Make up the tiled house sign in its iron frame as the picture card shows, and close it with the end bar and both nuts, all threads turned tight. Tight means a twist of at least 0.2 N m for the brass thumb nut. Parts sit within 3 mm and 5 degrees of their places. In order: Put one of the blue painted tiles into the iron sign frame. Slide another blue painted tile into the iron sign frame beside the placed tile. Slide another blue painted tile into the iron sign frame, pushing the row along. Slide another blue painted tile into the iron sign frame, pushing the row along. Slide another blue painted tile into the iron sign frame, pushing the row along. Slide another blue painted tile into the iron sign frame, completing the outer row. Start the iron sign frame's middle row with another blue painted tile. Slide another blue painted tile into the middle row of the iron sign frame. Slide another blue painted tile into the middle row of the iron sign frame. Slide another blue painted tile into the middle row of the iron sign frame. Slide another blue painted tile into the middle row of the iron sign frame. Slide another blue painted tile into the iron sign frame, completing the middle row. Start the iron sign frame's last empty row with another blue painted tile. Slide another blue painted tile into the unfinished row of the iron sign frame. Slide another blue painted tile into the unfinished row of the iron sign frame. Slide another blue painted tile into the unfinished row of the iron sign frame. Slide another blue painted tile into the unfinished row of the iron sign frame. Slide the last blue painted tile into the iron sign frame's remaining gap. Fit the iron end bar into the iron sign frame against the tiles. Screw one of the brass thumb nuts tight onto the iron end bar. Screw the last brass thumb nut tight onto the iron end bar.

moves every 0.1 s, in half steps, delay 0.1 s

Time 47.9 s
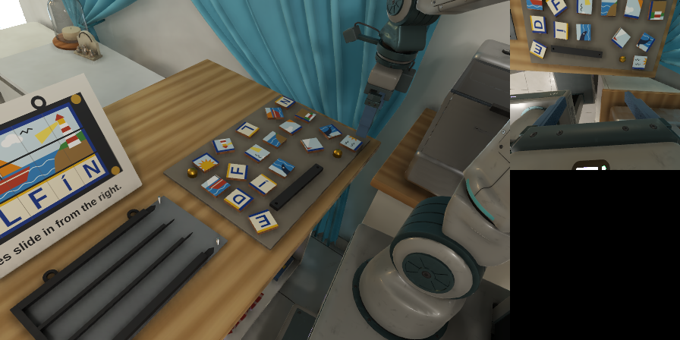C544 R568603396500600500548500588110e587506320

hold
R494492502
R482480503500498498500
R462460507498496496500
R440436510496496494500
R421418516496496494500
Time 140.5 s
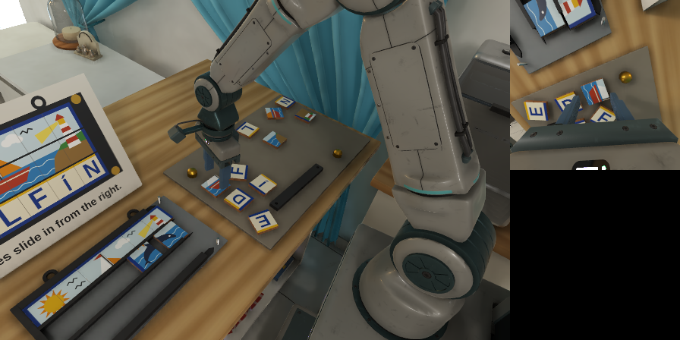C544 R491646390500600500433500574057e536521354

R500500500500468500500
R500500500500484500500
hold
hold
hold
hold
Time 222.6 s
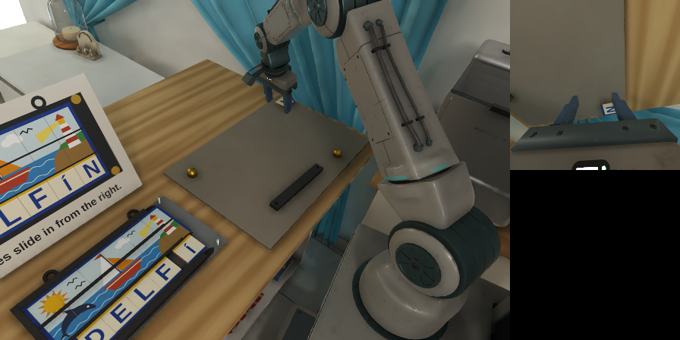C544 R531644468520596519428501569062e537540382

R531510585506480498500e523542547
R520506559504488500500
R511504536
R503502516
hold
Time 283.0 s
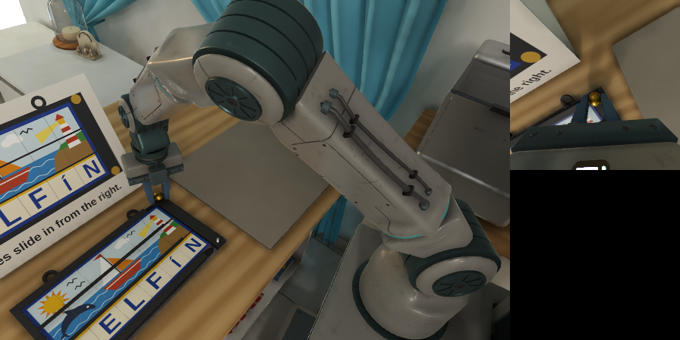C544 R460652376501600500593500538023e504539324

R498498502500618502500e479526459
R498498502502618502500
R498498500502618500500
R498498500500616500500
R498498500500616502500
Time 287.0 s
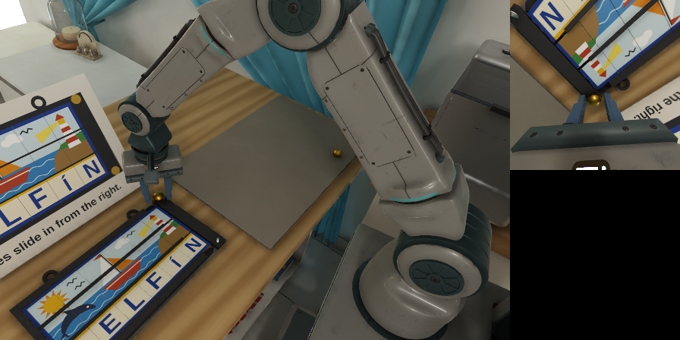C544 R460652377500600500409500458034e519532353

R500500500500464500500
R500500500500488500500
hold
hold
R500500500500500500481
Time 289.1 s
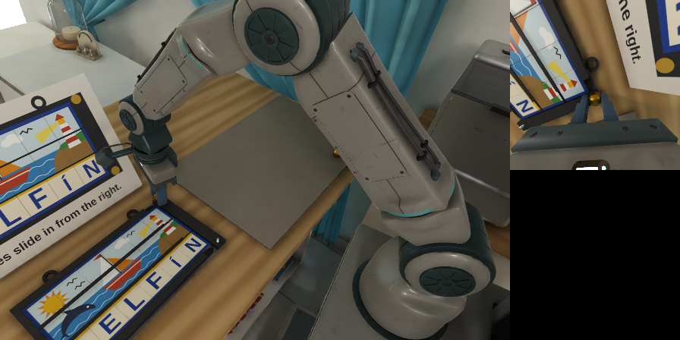C544 R460652377500600500450500587024e512533339

R498500500500616502500
R498500500500612502500
R498500500500586500500e483512467
R498500500500556500500
R498500500500542500500
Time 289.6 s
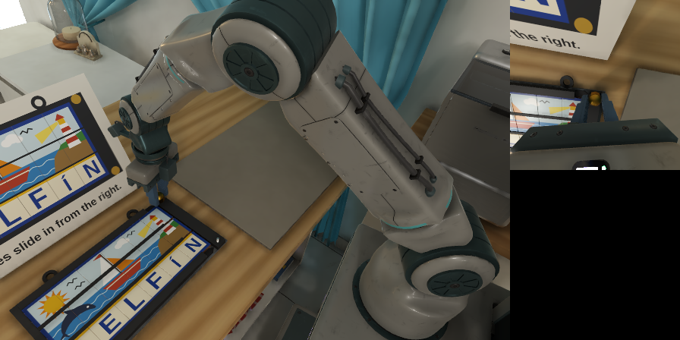C544 R460652376501600500544500590024e508536331

R498500500502538500500
R498500500502538500500
R498500502500538500500
R498500502500538500500
R498500502500538502500
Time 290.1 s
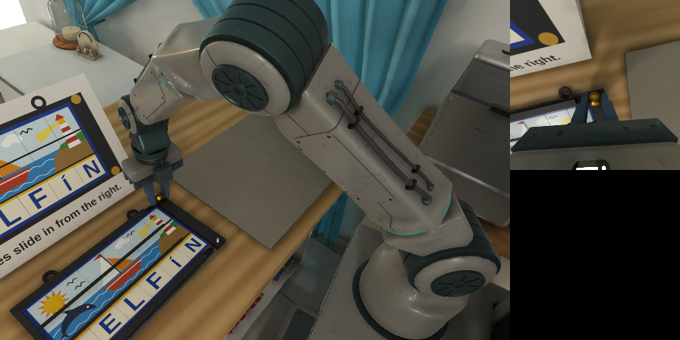C544 R460652376501600500573500568024e506537327

R498500502500538502500
R498500502500538502500
R498500502500538500500
R498500502500536500500
R498498500502528500500
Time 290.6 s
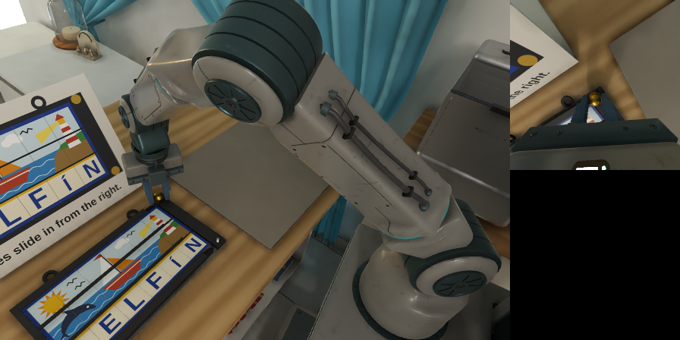C544 R460652376501600499593500536024e504539324

R498498500502520502500
R498498500500516502500
R498500500498514500500
R500500500500512500500e494506492
R500500498500514500500
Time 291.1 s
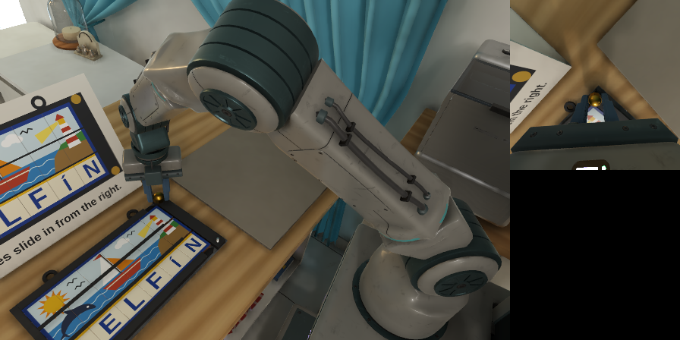C544 R460652377501600499598500520024e503540322

R500500498500522500500
R498500498500532500500
R498500500500538500500
R498500500500538502500
R498500500500538502500
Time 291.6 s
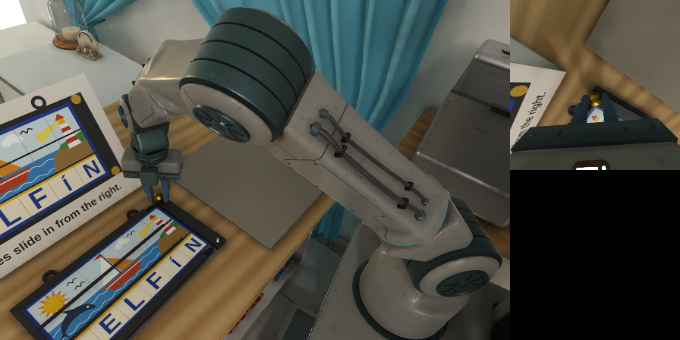C544 R460652377501600500600499498023e502541320

R498500498500538500500
R498500500500530500500
R500500500500496500500
hold
hold
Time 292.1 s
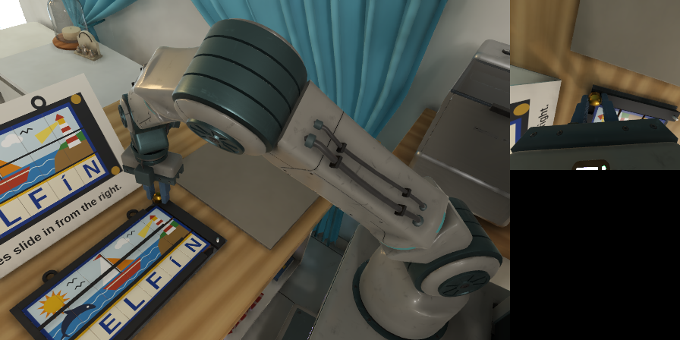C544 R460652376501600500597500477024e501542318

hold
hold
R500500500500500500517
hold
hold
hold
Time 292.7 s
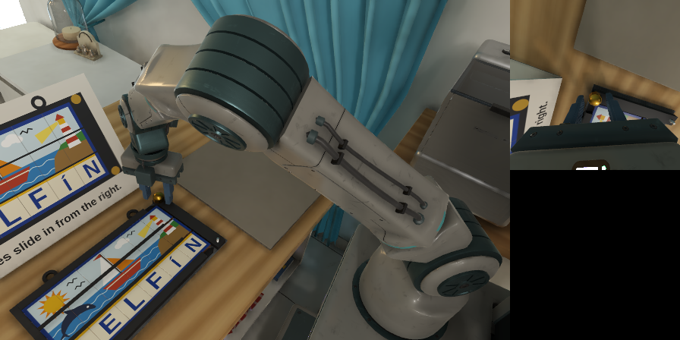C544 R460652376500600500598500480040e501542319

R500498502
R500488502
R502474502
R512464504500498500500
R526464511500496500500
R557472526500488500500
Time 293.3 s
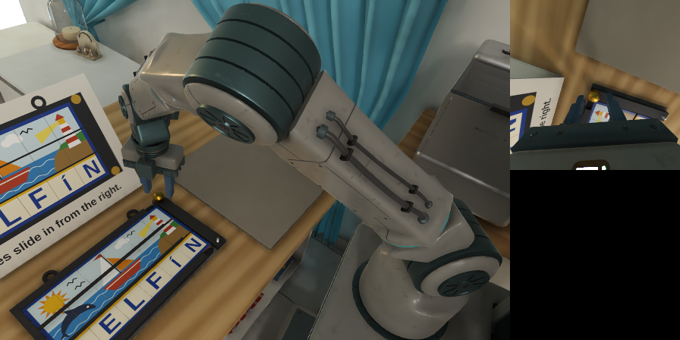C544 R462647377500600500598500481040e504540318

R587482541500478500500
R610490552500462500500
R616496556500448500500e548458552
R618500556500436498500
R620502556500428498500
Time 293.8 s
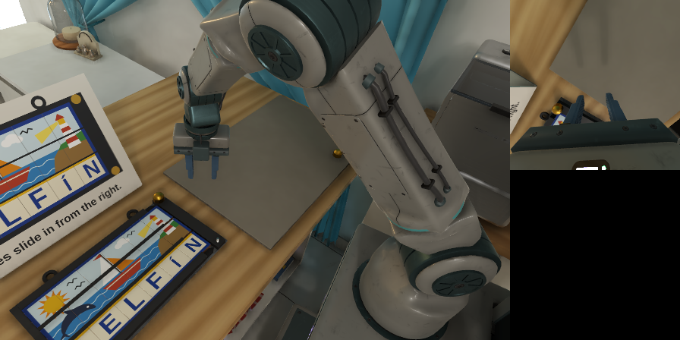C544 R486643389500600500599500512040e515529327

R620500556500422498500
R620498556500420500500
R618500554500420498500
R620500554500422498500
R620500556500422498500
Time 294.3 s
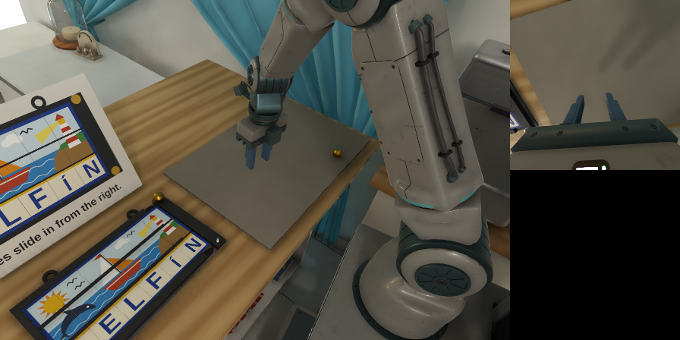C544 R521644405500600500562500578040e535520347

R620500556500420500500
R620500556500420500500e558496552
R618502554500422498500e556502550
R616504554500428498500e556506550
R612506552500436500500
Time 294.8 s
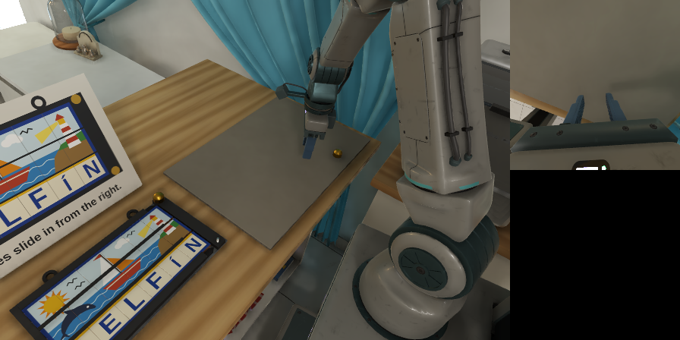C544 R548644418500600500503500600040e548519359

R597508545500450500500
R577508534502464498500
R553506524502478498500
R534502515500490500500
R516500509
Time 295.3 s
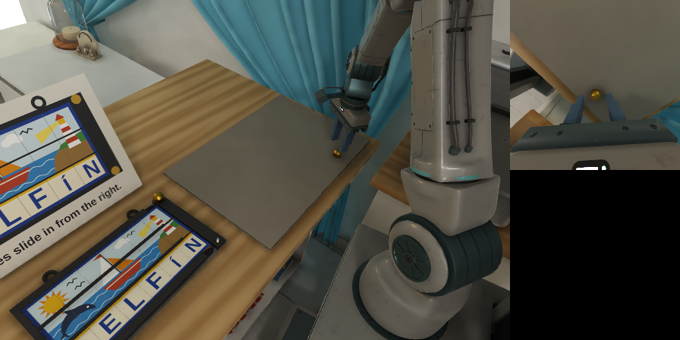C544 R570645427500600500468500595040e561521370

hold
hold
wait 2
R500512500
R500524498
R500532500
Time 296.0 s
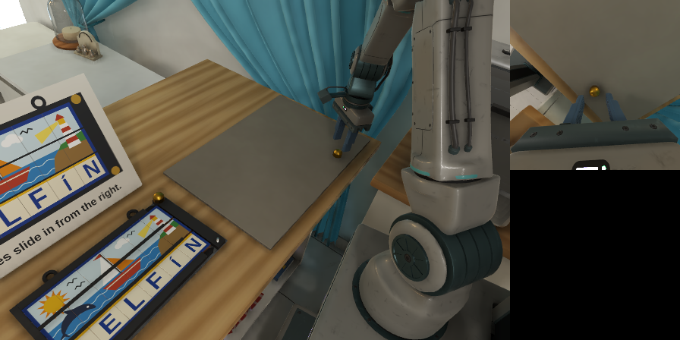C544 R570646428500600500468500595040e561522371

R498532500
R498528500
R500518500
R502508500
hold
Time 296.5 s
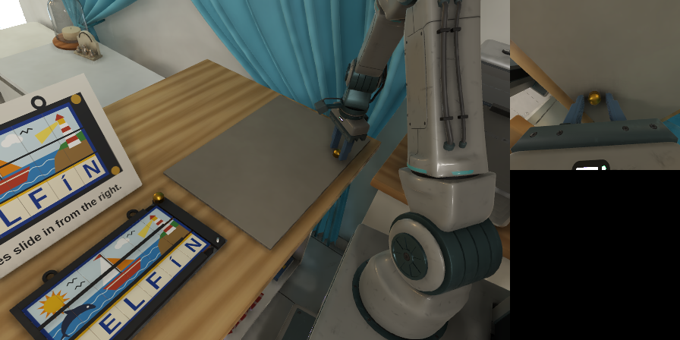C544 R570653428500600500469500595040e560525375

hold
R498500500500500500476
hold
R500500500
hold
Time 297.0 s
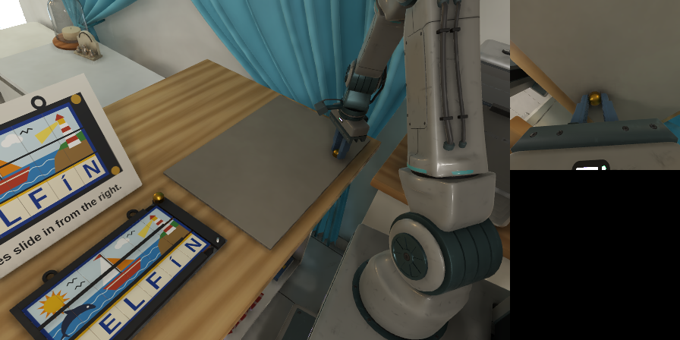C544 R570654428500600500469500595023e560525376

hold
hold
R500484500500500500490
R496466496
R481452477502494500500
R459452457500486500500
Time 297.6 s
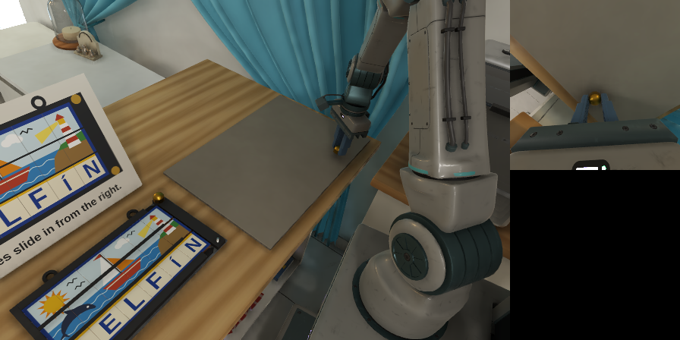C544 R569649427500600500468500595023e561523373

R432466430500470500500
R415484409500450500500
R407496397500430500500
R405498397498416500500e488476440
R403500397498408500500
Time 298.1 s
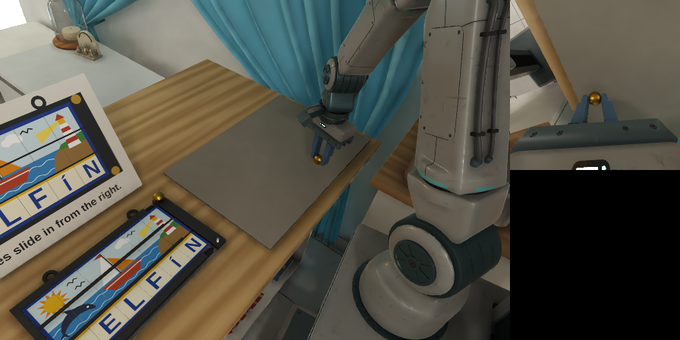C544 R550644406500600501432499573023e559514356

R401500397500406500500
R405500397500408500500
R405498397498408500500
R403500397498408500500
R403502397498408500500
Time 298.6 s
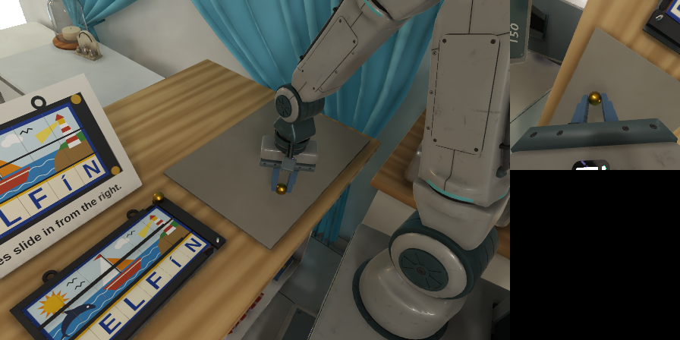C544 R525643379501600500400501497023e556511343

R405506399498410502500
R409510403498416502500
R421512415500432502500
R434512432500452500500
R455510453498472500500
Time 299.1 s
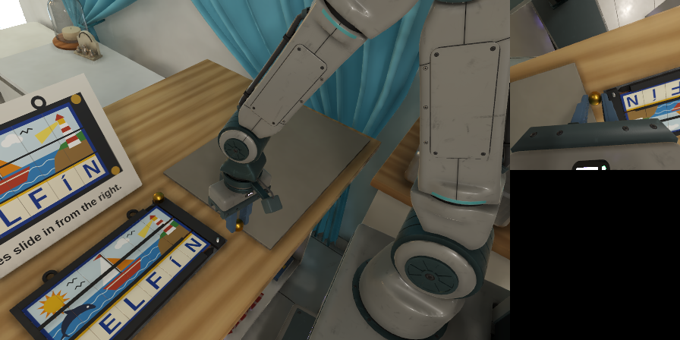C544 R503646355500600501427501432023e548512339

R473506471
R488502488
R496500496500500502500
hold
hold
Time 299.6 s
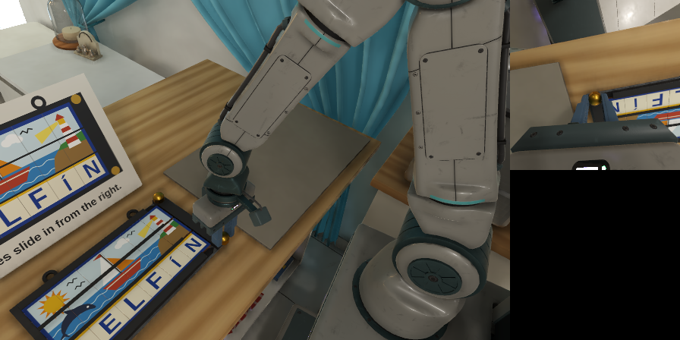C544 R498647349500600500433500426023e543513338

hold
R498500504
R496502506
R494504508
R492504508
R492504508
